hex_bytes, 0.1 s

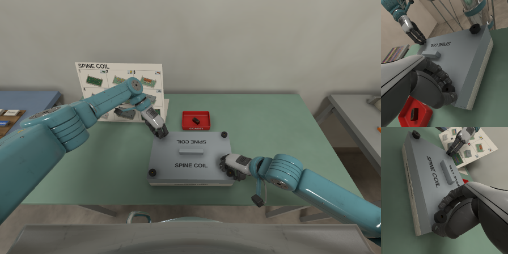R 150 564 206, 0 100 0, -67 0 75, 34, tips 15 22 124, 24 72 126, 7 72 125. L -144 566 384, 0 100 0, -84 0 55, 19, tips 19 -29 124, 24 -62 125, 6 -62 125. Base. Head 0 53. Camera 667, 0 80 60, 100 0 0

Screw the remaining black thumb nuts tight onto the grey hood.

800800800800800800A767FF80C8007FA7E38008027E87FF800800800800800800F698008008008037EF809800800800800800800800800
